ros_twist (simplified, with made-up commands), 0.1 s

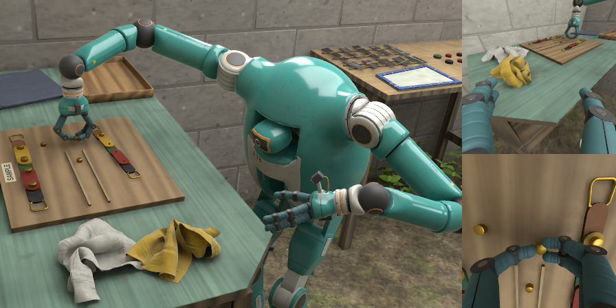R 478 -504 32, 1 1 -100, -96 27 0, 8, tips 0 -13 129, 12 12 131, -12 12 131. L 400 204 104, 47 -82 -33, -88 -47 -8, 126, tips 0 75 145, 12 -74 147, -12 -74 147. Base. Camera 1355 812 850, -69 -55 -48, -66 75 9

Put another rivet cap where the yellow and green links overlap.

right_twist: {linear: {x: -0.067, y: 0.091, z: 0.047}, angular: {x: 0.00, y: 0.00, z: 0.00}}
right_gripper: {position: 0.005}
right_thumb: {thumb_x: 0.000, thumb_y: 0.000, thumb_z: 0.000}
right_index: {index_x: 0.000, index_y: 0.000, index_z: 0.000}
right_middle: {middle_x: 0.000, middle_y: 0.000, middle_z: 0.000}
left_twist: {linear: {x: 0.000, y: 0.000, z: 0.000}, angular: {x: 0.00, y: 0.00, z: 0.00}}
left_gripper: {position: 0.126}
left_thumb: {thumb_x: 0.000, thumb_y: 0.000, thumb_z: 0.000}
left_index: {index_x: 0.000, index_y: 0.000, index_z: 0.000}
left_middle: {middle_x: 0.000, middle_y: 0.000, middle_z: 0.000}
cmd_vel: {linear: {x: 0.000, y: 0.000}, angular: {z: 0.00}}
